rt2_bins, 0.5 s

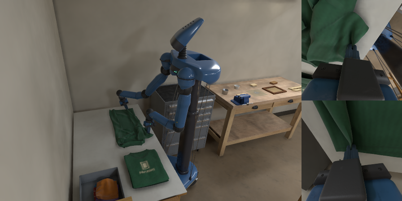R 427 -517 27, -35 1 -94, 94 0 -35, 4. L 285 -48 17, 4 1 -100, -97 -22 -5, 3. Base. Camera 685 1443 1206, -24 -85 -48, -97 25 3

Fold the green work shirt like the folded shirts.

0 128 128 128 128 128 128 244 137 130 151 126 135 121 245 128 128 128
